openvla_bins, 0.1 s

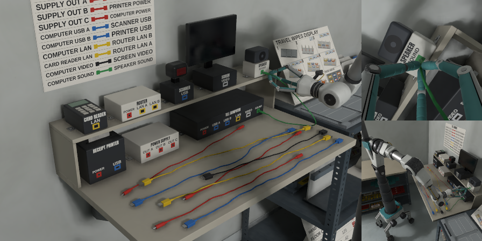R 369 -182 1766, -64 -32 70, 1 91 42, 2, tips 0 -10 200, 5 3 199, -6 3 200. Base. Camera 1621, -1 -91 -42

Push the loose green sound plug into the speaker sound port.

128 128 128 128 128 128 0 128 128 128 128 128 128 128 128 128 128 128 128
